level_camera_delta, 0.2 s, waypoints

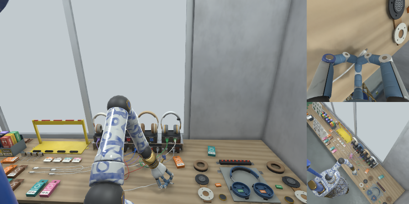R 50 754 719, 47 88 -2, 42 -24 -88, 1, tips 0 -10 132, 6 3 129, -8 6 132. Base. Camera 784, -1 33 94, 100 4 0

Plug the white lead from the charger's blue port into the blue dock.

R499482500500500500499t500502500i501500502m502497498 B500500500
